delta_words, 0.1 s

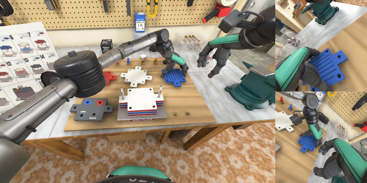R 245 227 310, 0 100 0, -6 0 100, 46, tips 15 16 124, 24 78 126, 7 78 126, -10 40 66, -21 39 59. L 192 367 441, 0 100 0, -100 0 -6, 96, tips 15 14 122, 21 -106 124, 4 -106 125, -12 -104 121, -28 -103 103. Base. Head 3 44. Camera 393, 0 75 66, 100 0 0

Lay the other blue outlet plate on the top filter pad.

R open 1t500500500i500500500r500500500l500501499 L right 0 close 6t500501500i500498500m500504501r500502501l500503502 B500500500 E500499
